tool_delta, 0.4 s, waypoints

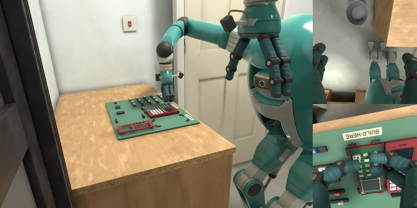R 31 315 922, 0 100 0, 23 0 -97, 13, tips 0 -16 129, 12 15 131, -12 14 130. L 198 111 435, 0 100 0, -31 0 95, 126, tips 0 75 145, 12 -74 147, -12 -74 147. Base. Camera 354, -2 33 94, 100 5 0

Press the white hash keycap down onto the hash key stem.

R501501512500500500499t500500500i500500500m500500500 L500500500
